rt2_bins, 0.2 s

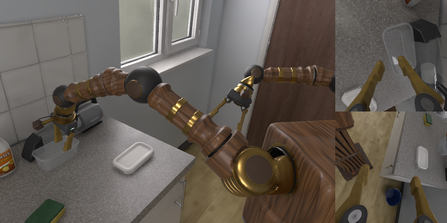R 404 141 181, -31 54 -79, 68 70 21, 100. L 438 727 106, 20 19 -96, 69 67 27, 34. Camera -372 520 677, 86 -18 -48, -17 -98 6

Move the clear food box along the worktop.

0 128 128 128 128 128 128 0 129 128 119 129 127 130 168
